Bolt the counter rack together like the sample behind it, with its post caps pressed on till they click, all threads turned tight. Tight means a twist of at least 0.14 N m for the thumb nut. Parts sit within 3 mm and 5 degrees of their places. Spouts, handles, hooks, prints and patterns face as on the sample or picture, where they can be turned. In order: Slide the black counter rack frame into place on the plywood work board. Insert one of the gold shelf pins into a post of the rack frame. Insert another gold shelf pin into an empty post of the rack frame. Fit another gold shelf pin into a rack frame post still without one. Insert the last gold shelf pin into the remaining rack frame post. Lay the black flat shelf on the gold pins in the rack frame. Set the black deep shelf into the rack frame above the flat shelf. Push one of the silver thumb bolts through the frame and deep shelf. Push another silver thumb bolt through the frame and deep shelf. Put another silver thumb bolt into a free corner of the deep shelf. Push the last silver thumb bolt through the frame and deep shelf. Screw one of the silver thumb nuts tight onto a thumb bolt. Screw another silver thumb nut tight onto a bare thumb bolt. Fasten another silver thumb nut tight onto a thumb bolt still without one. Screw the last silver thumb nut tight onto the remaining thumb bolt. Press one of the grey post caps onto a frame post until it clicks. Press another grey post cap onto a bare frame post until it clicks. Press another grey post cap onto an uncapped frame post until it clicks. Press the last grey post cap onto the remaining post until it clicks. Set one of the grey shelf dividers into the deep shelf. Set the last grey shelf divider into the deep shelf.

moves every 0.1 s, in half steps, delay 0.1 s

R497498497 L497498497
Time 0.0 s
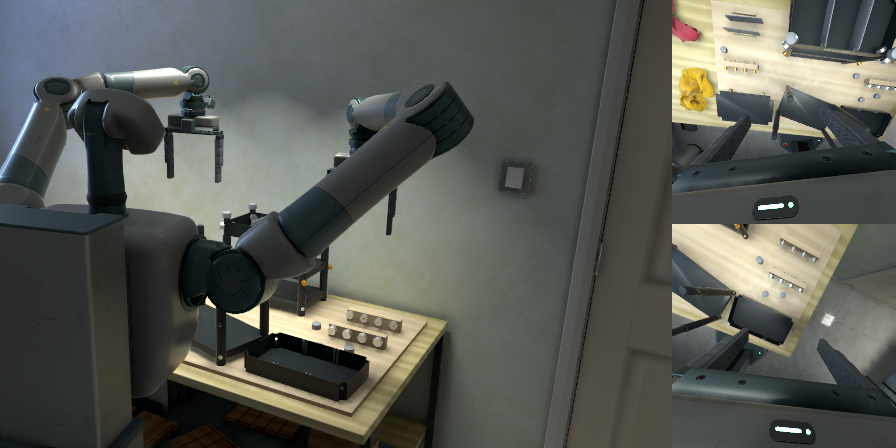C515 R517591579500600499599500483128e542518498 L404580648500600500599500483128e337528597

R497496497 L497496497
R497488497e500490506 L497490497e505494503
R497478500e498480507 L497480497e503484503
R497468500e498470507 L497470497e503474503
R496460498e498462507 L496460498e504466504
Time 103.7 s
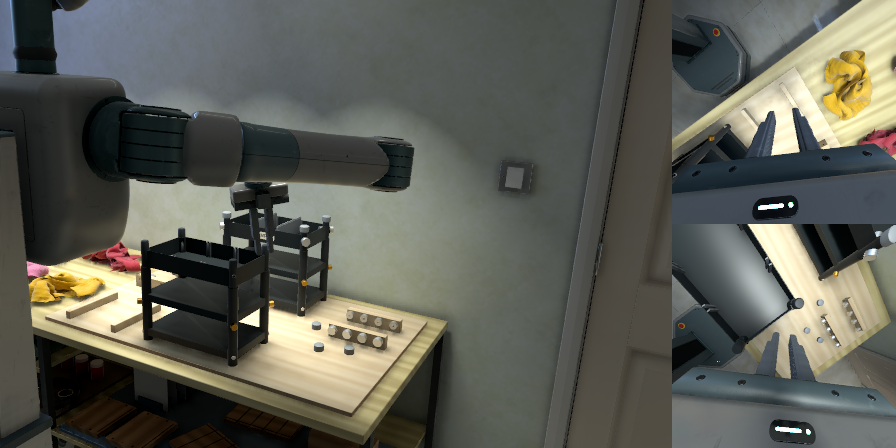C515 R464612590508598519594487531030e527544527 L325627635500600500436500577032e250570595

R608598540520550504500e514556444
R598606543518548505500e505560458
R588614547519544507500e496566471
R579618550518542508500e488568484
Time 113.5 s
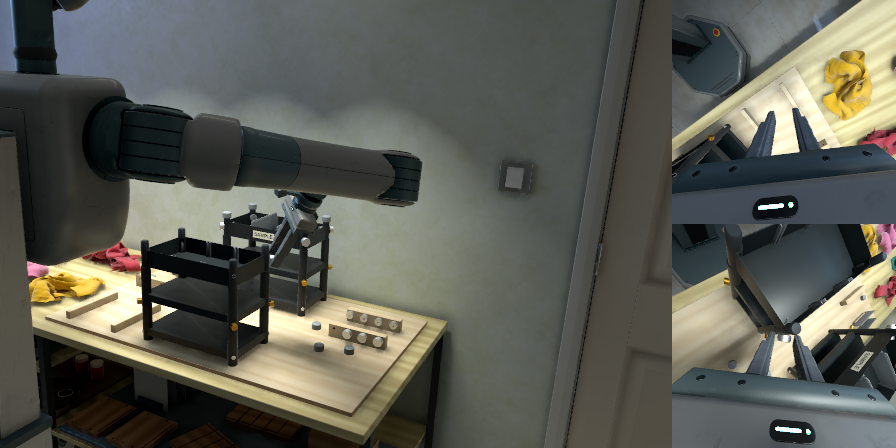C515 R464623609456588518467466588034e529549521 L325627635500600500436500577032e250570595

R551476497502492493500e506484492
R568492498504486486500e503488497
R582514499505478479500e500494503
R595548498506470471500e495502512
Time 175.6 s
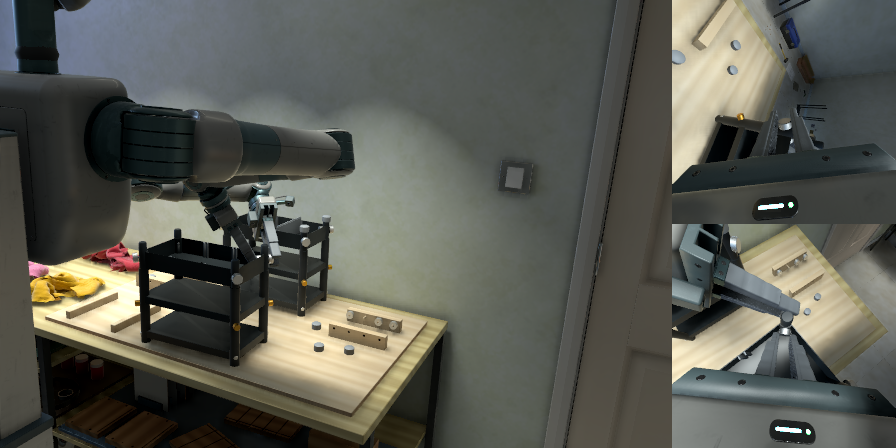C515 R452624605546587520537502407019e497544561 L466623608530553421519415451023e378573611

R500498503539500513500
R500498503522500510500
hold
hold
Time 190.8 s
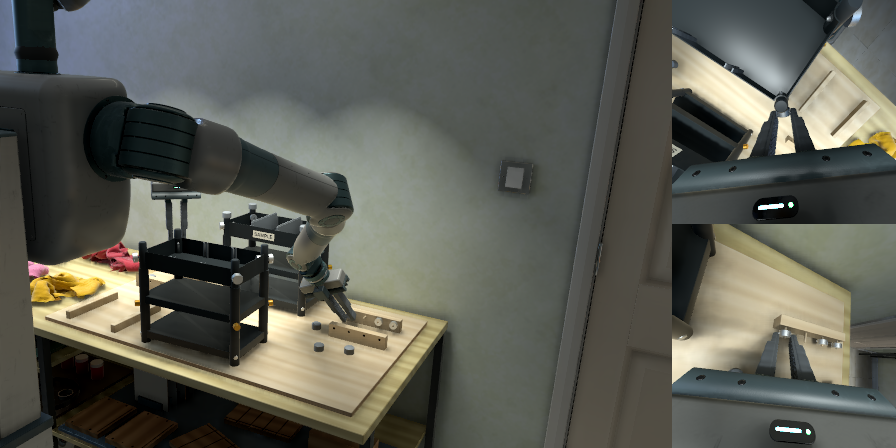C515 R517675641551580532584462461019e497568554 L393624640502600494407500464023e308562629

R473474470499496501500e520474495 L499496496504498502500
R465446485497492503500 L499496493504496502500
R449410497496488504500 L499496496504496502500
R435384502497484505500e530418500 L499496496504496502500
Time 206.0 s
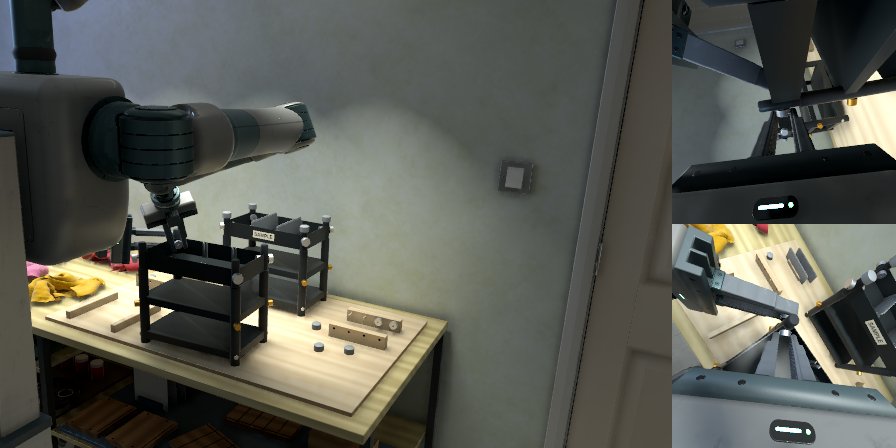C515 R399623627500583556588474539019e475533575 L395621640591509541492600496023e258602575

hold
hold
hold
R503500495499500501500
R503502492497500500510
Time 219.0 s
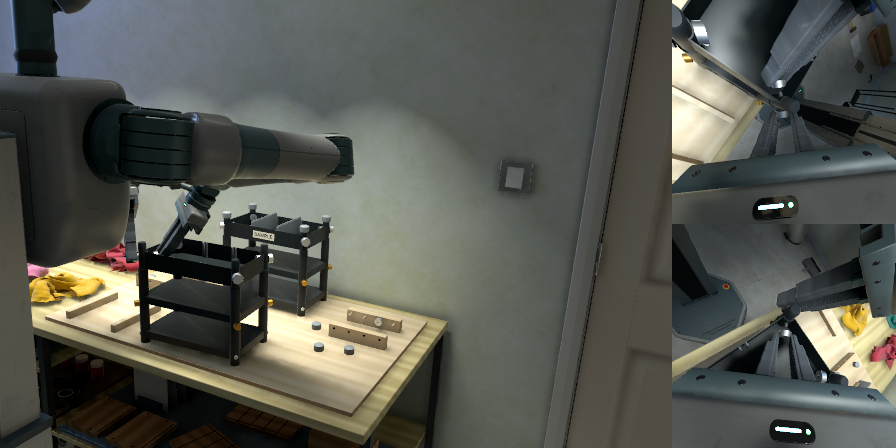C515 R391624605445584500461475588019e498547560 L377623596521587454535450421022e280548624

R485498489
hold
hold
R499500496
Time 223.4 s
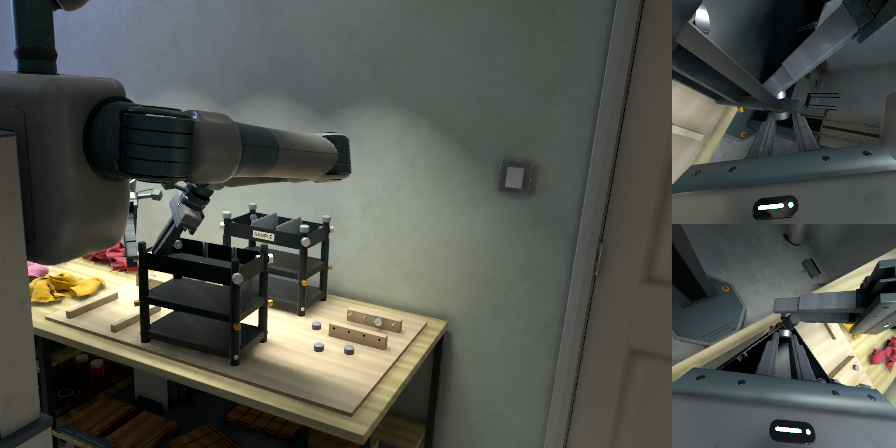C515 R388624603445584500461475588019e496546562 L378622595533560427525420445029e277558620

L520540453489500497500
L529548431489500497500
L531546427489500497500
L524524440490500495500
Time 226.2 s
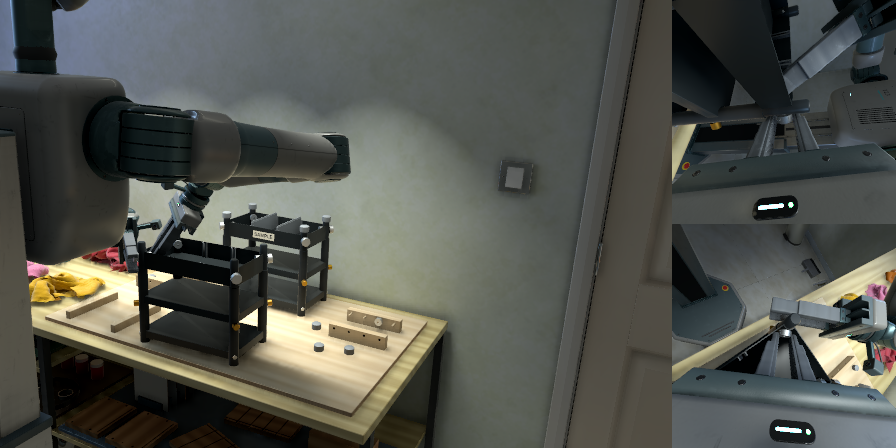C515 R388624603445584500461474588019e496546562 L380623589541514410505401487029e283577616

L515484463489502497500
L494478514490502495500e505516493
L477480553490500495500
L468486578490500495500
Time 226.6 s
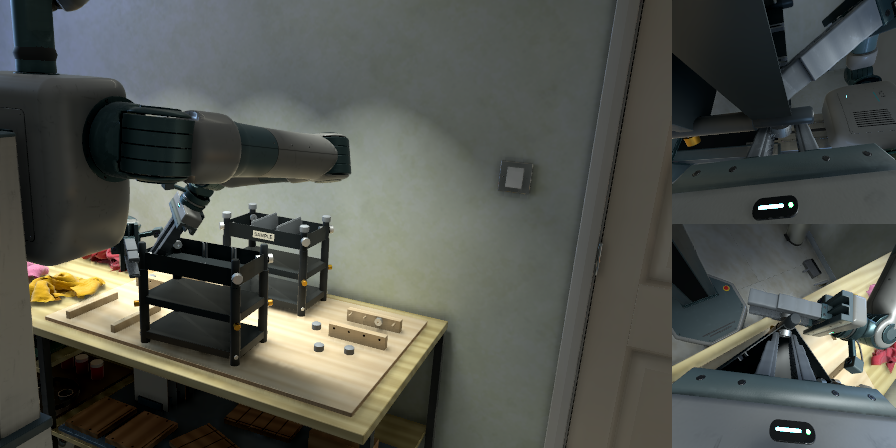C515 R388624603445584500461474588019e496546562 L383622582541507409503400494030e284581614

L467488580490500495500
L477496555
L492502521
hold
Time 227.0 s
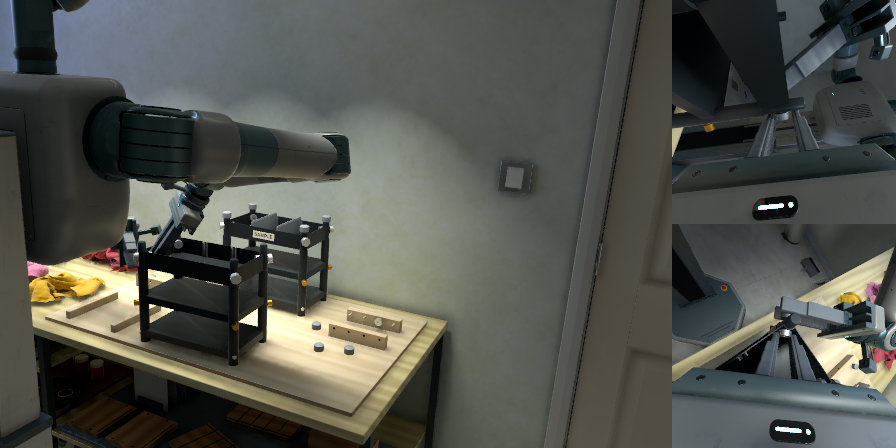C515 R388624604445584501461474589019e496546562 L378621594541500409500400500029e286583614

hold
L500502494
hold
hold
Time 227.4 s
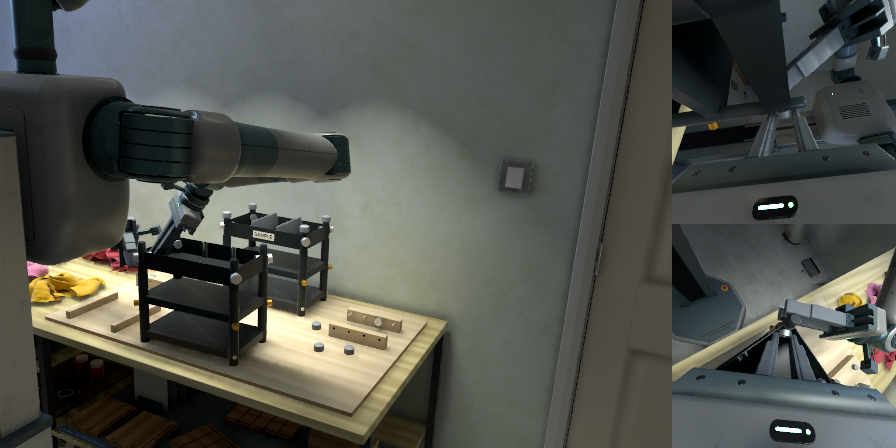C515 R388624604445584500461474588019e496546562 L378621595541500409500400500029e286583614

L502498496
hold
hold
L503496495
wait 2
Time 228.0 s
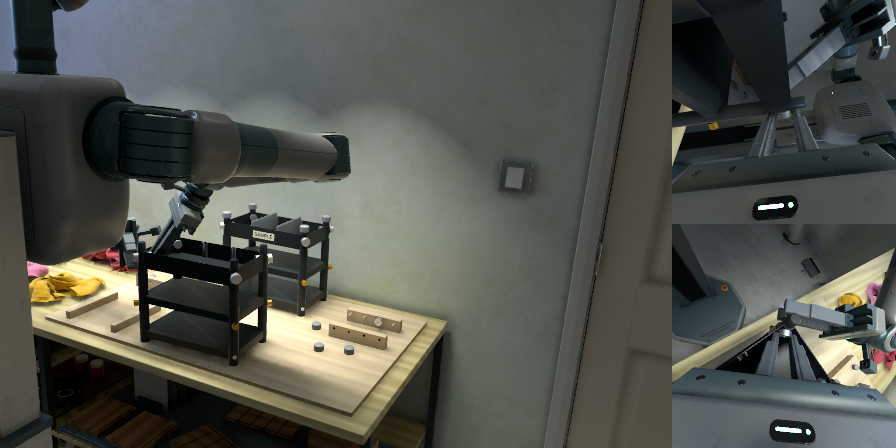C515 R388624604445584500461474588019e496546562 L378621595541500409500400500029e286583614

hold
L497500500518502508471
L496502501540502518500
L496504504565502528500e460410528
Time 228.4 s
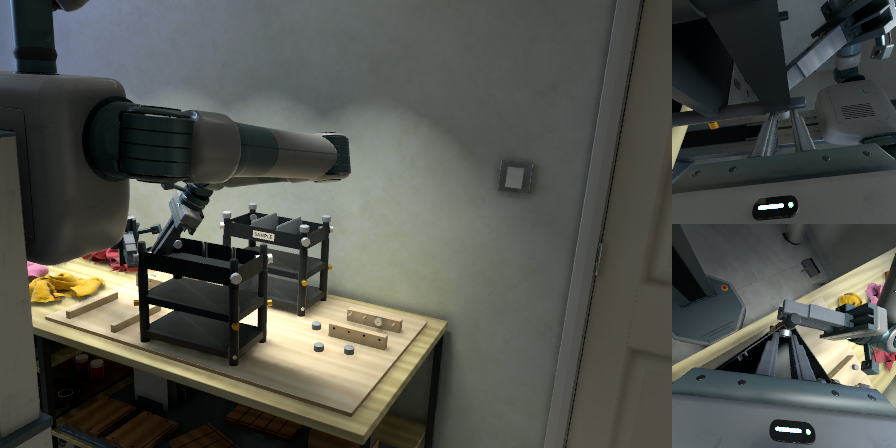C515 R388624604445584500461474588019e496546562 L378621595540506409502400495023e286582614

L496504504582502534500
L494504505590500537500
L495502507593500538500
L494502505592500536500
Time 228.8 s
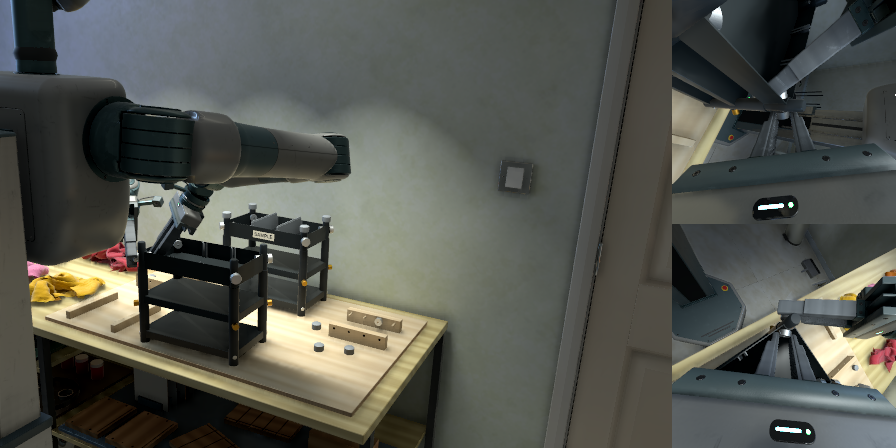C515 R388624603445583500461474588019e496546562 L377623595532556424523417449023e279565619

L494500508593500535500
L494498508593502535500
L494496508594502536500
L494494508593502538500
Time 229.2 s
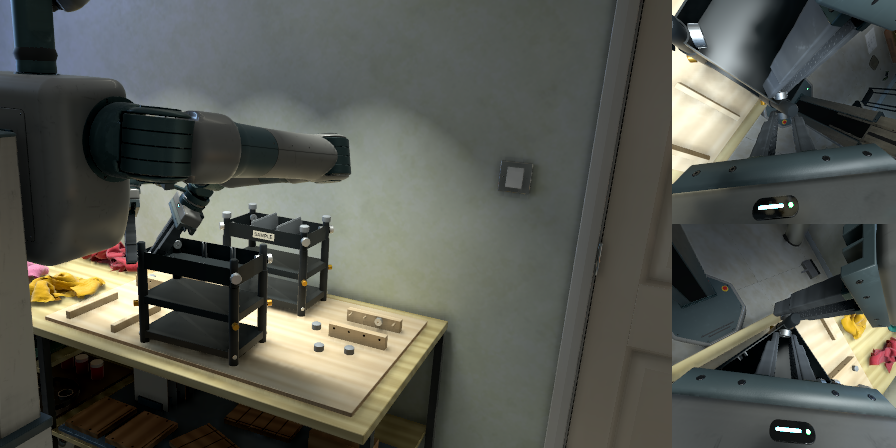C515 R388624603445583500460474588019e496547562 L377625596513593467538464415023e282551624

L494492508592502536500
L497490508582502531500
L498488504567502526500e676482519
L500488503543502515500e620480508
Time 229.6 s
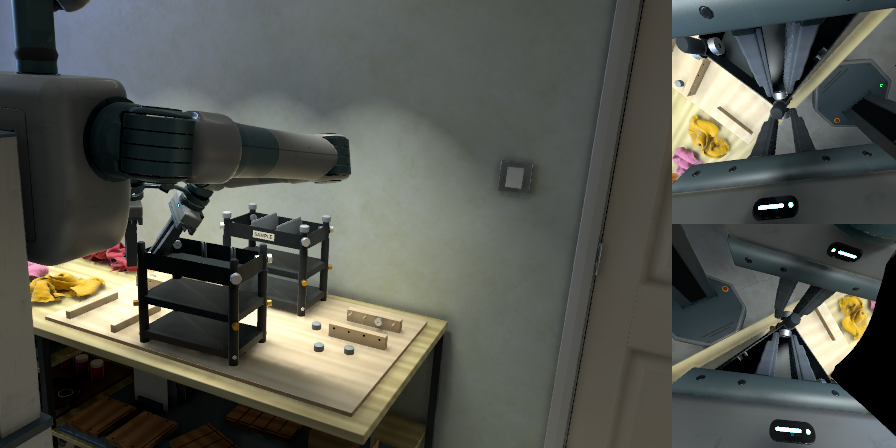C515 R388624603445583499460474588019e496547562 L376625598491598518540520410023e309546632

L500490500519502507510
L499492496488502495507
L499498493458500484500
L500502492432500472500
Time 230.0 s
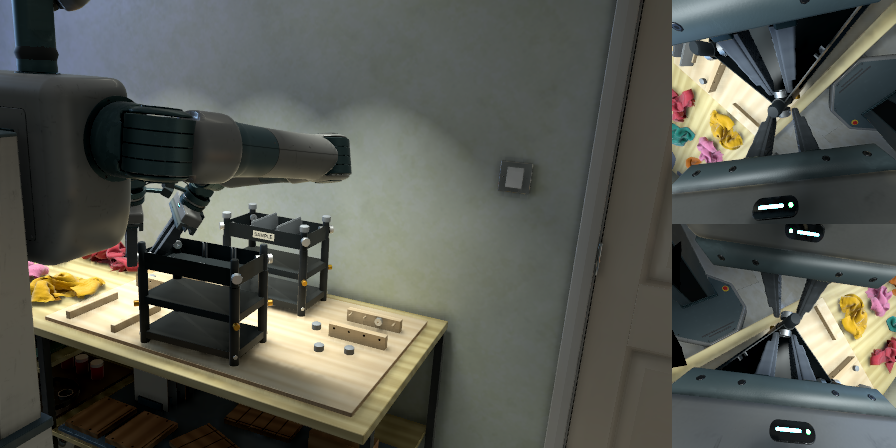C515 R388624603445583500460474588019e496546562 L376624598489596524538527412030e321544634

L502500490414500464500
L505496490404500459500
L508492490399498456500
L509492492398498455500
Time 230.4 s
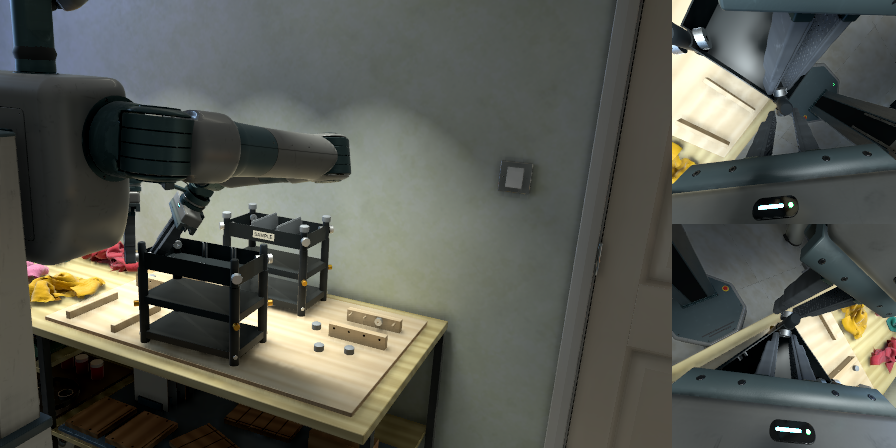C515 R388624603445583500460474588019e496547561 L376624596509596473538472412030e290544628

L509490492398498455500
L507488493398498455500
L506486492398498455500
L506486492396498456500
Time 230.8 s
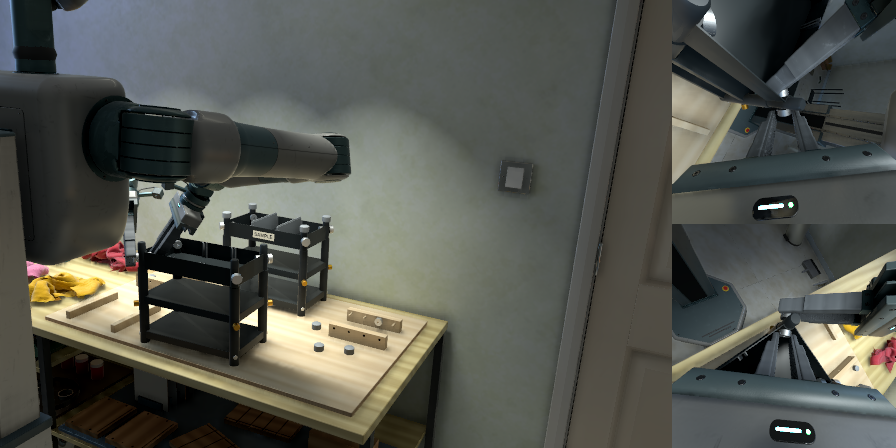C515 R388624603445583500460474588019e496547561 L377623596533549420520413455030e279562620

L505486493398498455500
L504486496409498461500
L502488496425500468500e568626455
L500490494452500479500e547590463
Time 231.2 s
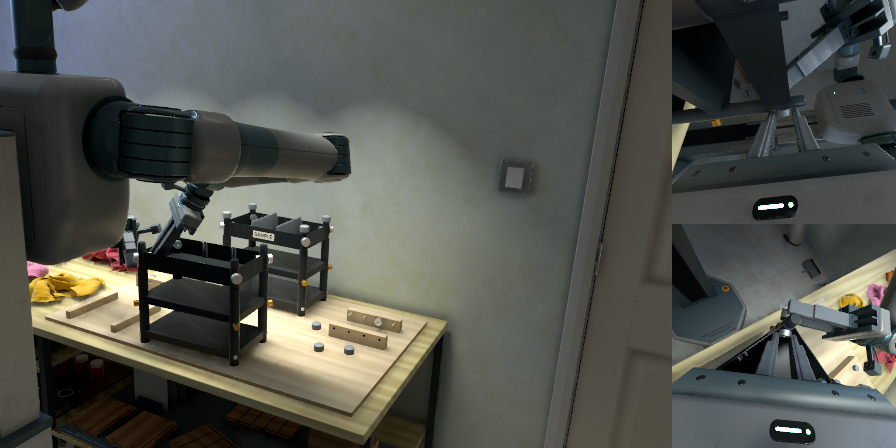C515 R388624603445583500460474588019e496546561 L377621596540496409498400504030e287580616

L500496492478502490470
L502498493510502505500
L502502493539502516500
L503502495565502528500
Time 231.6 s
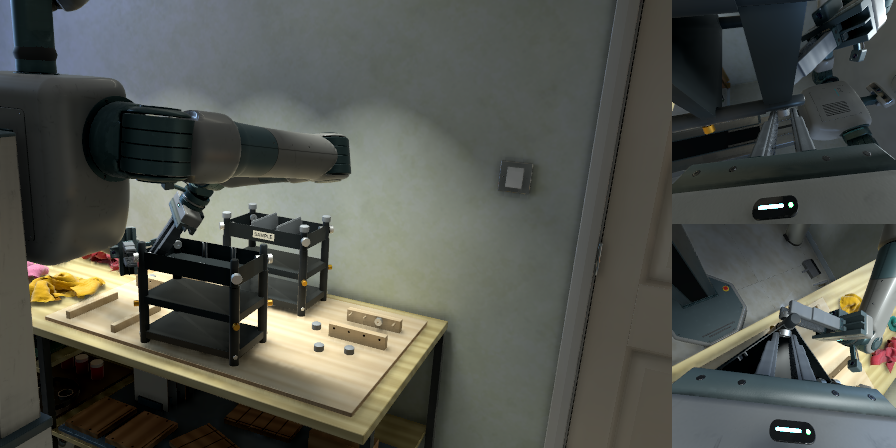C515 R388624603445584499460475588019e496546562 L377621595540489409496401510023e290588612

L502504496585500534500
L500506497596500538500
L500506500600500539500
L499508501600502539500e473388530
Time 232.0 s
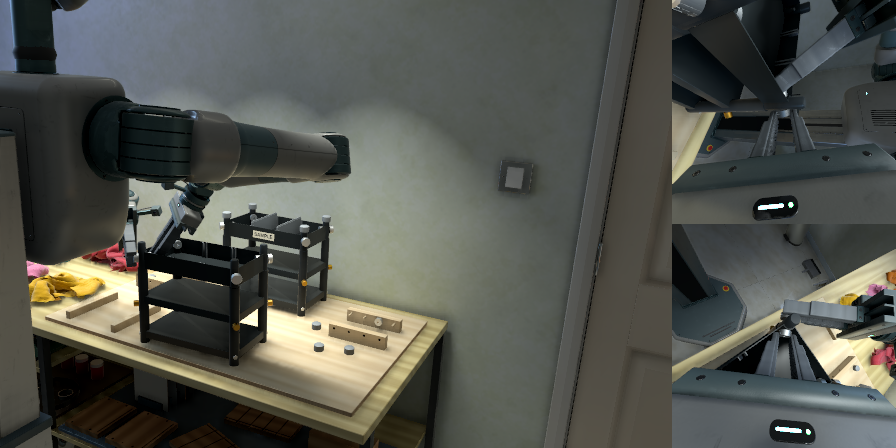C515 R388624603445584499460475588019e496546561 L377622595536539416516408464023e280573616

L497508503597502539500
L496506504599502538500
L495506507599502538500
L494504508598502541500
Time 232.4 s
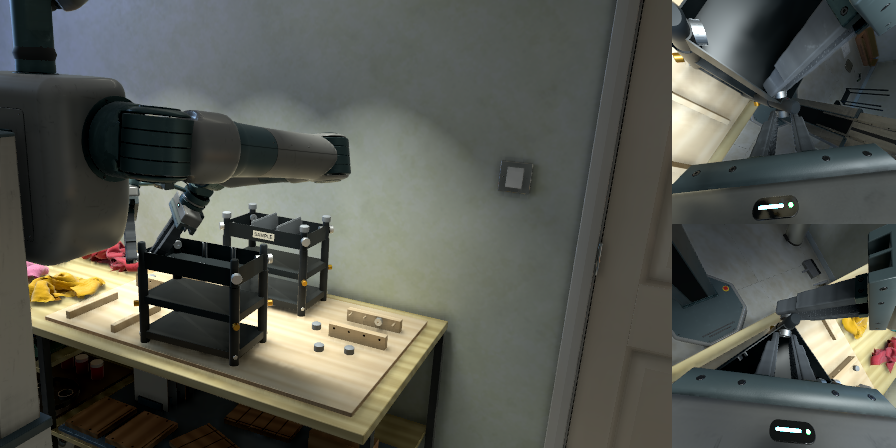C515 R388624603445583499460474588019e496547562 L377624596516591462537459417023e282552624

L495500510596502541500
L495498510586500536500
L497496508572502529500
L497494505549502518500
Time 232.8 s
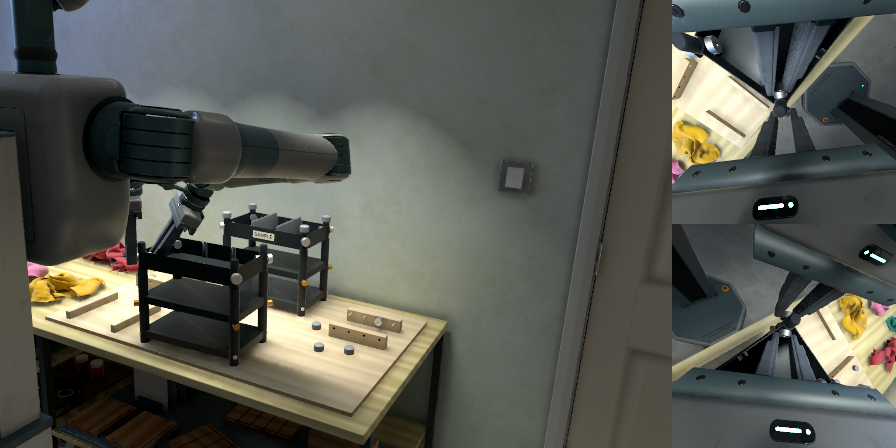C515 R388624603445583500461474588019e496547562 L376624598494599513540514409023e307548632

hold
L499496501
hold
hold
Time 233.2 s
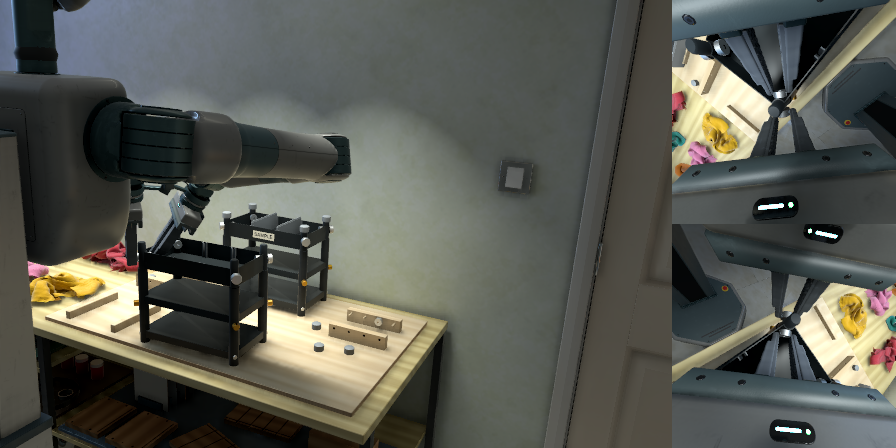C515 R388624603445583500461474588019e496546562 L376624598491597522539524411022e314549633

L499496501512500505500
L499496501519500510500e559488503
L499496501519500510500
L500496500
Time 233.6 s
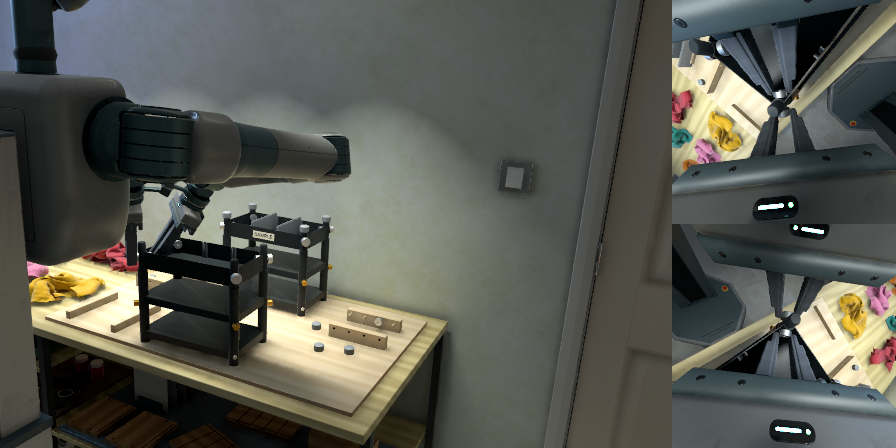C515 R388624603445583500461474588019e496547561 L376624598488595528538530413022e318548633

hold
hold
R500500494481500490500
R500498492464500484500
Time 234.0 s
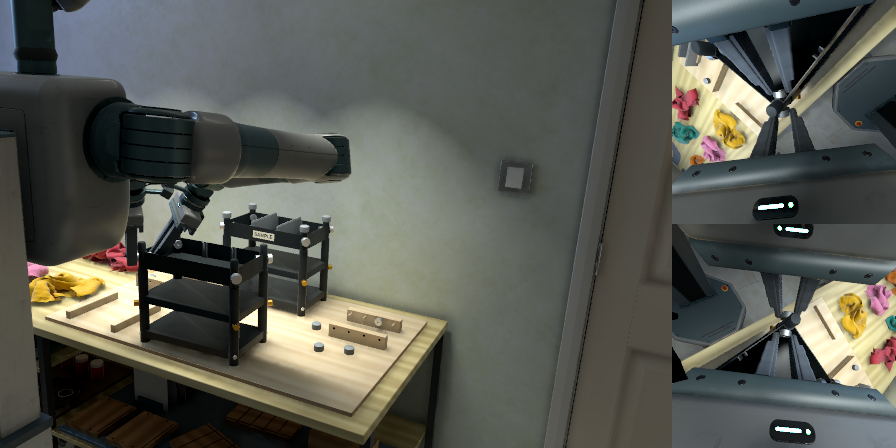C515 R388624603445583500461474588019e496547562 L376624598487594530538533413022e323547633

R498498491464500484500
hold
hold
R499498493
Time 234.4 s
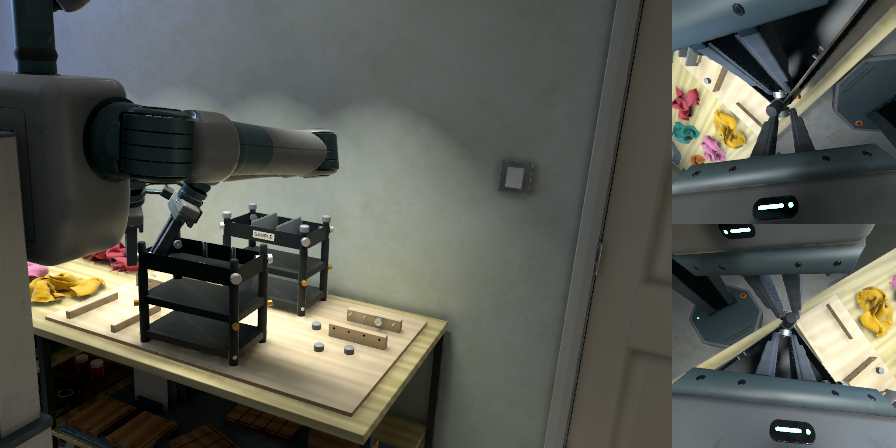C515 R388624603451586486460492591019e489545566 L376624598487594530538533413022e323547633

hold
hold
R499498493478498490500
R499498490461498484500
R498496491463498485500
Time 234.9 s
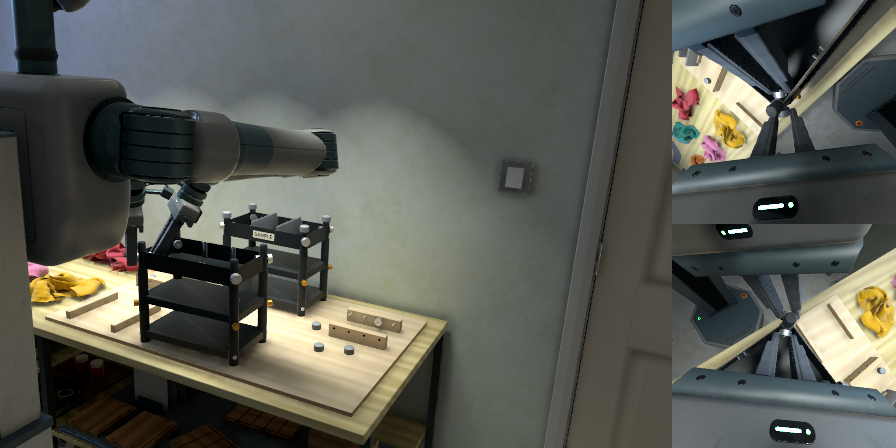C515 R388624603452586483460495591019e488545567 L376624598487594530538533414022e323547633

R496496493
hold
hold
hold
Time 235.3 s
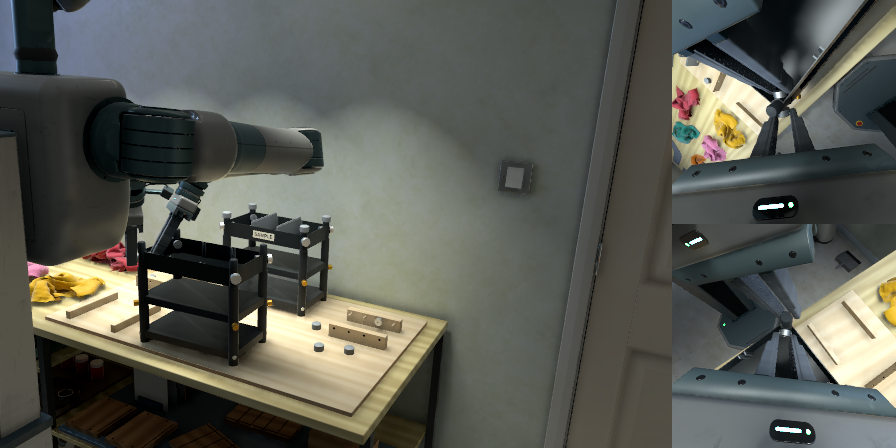C515 R388624603458586470459512591019e481545571 L376624599487594531538533414022e323547633

R499496490479500492500
R498496489463500485500e430502533
R496494490463500485500e429504532
hold
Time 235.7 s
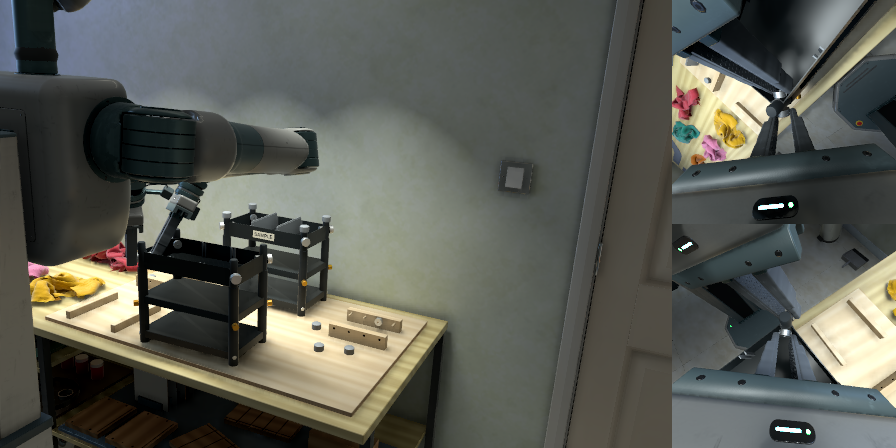C515 R388624602462584462460522589019e476545574 L376624598486594531538533414022e323547633

hold
hold
hold
R499496490479500492500
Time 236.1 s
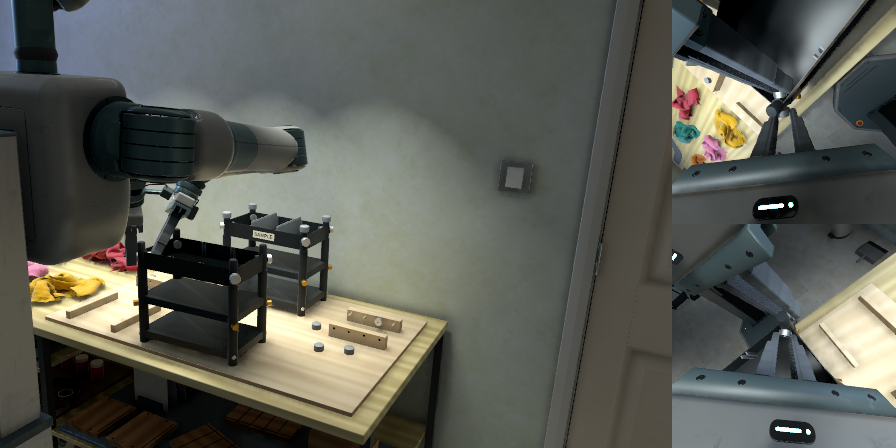C515 R388624602465582455461531587019e471545576 L375624599486594531538534414022e323547633

R498494489463500485500
R496494490464500487500
R496494493479500492500
hold
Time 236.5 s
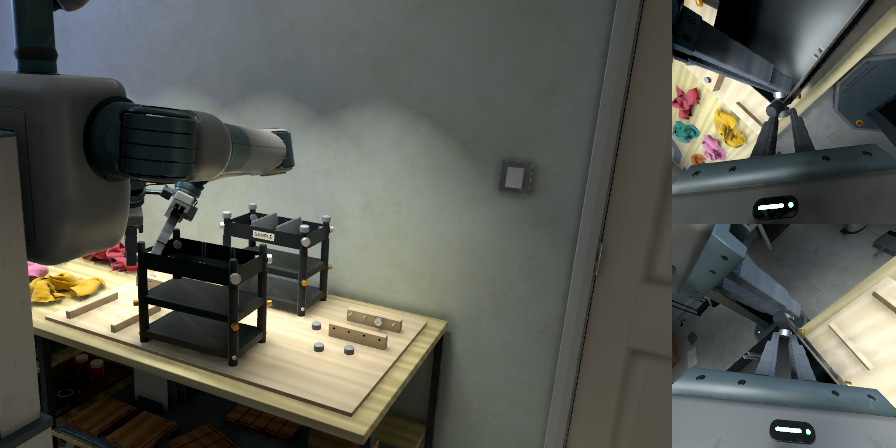C515 R388623602470577443463546581019e463548578 L375624598486594531538534414022e323547633

hold
hold
hold
R501496499497502500500
R503496503497504500510
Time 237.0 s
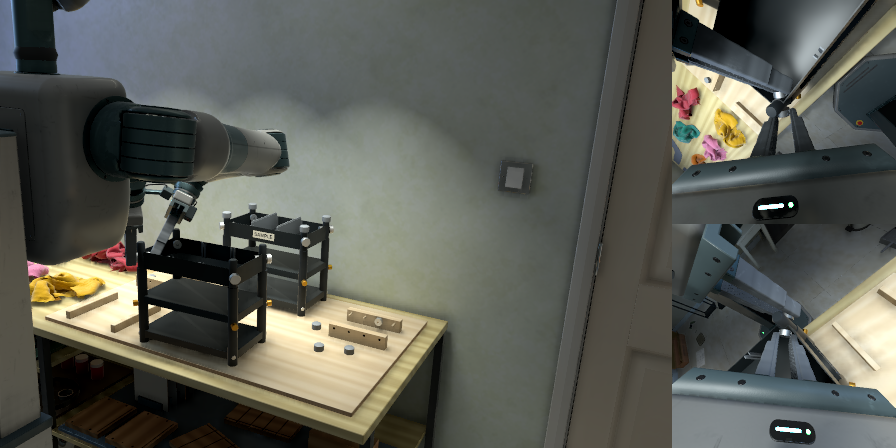C515 R388623602471576442464548580019e461548579 L375624598486594531537534414022e323547633

R505496503499504499505
R507496502503502500500
R504500502524500508500
R503502503547500520500e592480468
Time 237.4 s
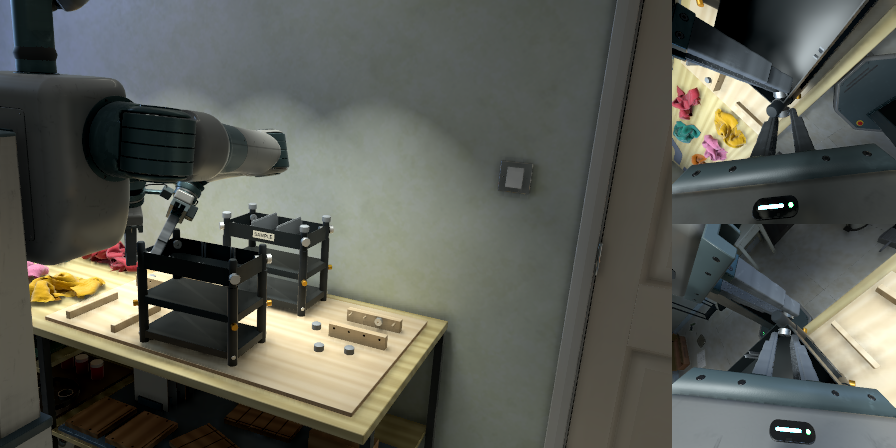C515 R389623603470576442465548581024e461548579 L375624599486594531537534414022e323547633

R503502503568500528500
R501500504578500532500
R498498504582500534500e634496425
R496494504583500536500
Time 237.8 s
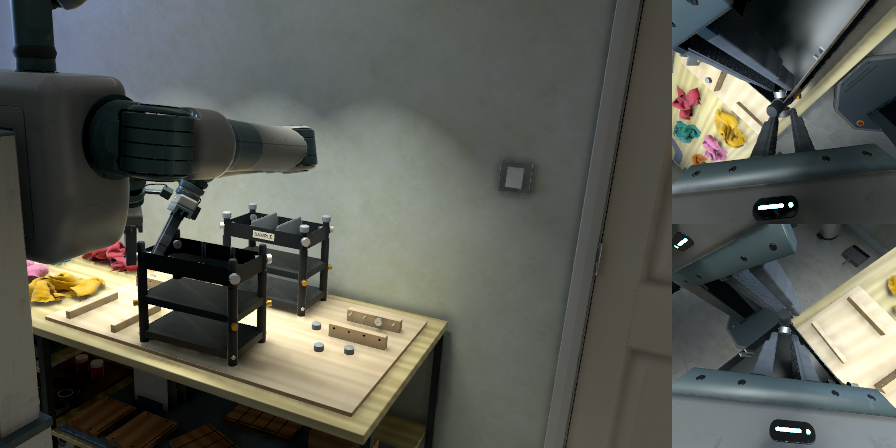C515 R389624604459586470461513591024e480544572 L375624599486594531537534414022e323547633

R494490500564500529500
hold
R493494495
R492498497
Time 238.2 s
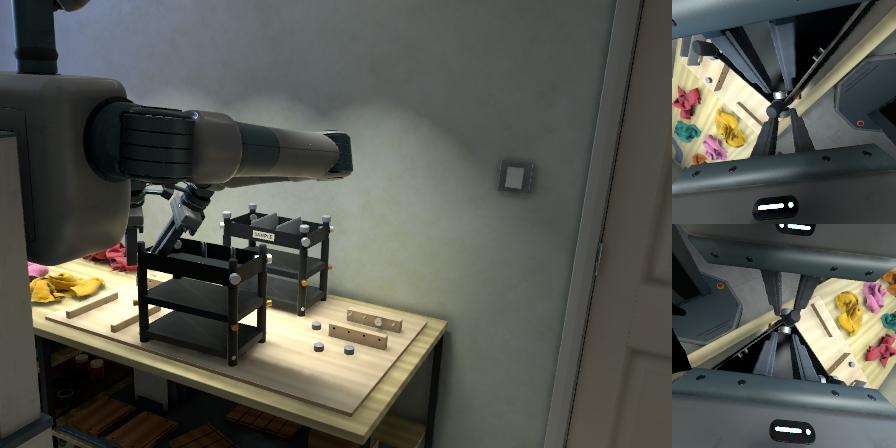C515 R388624604444583504463470588024e497545561 L375624599486594531537534414022e323547633

R490498495501500501500
R489498494501500501497
hold
R492498497500498500479
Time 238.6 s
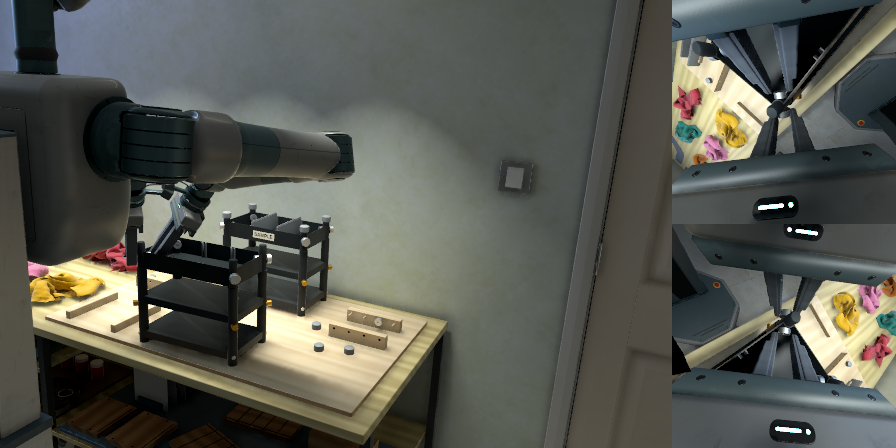C515 R388623604443582506463469588021e498545561 L375623599486594531537534414022e323547633

hold
hold
hold
R495500497481500493500
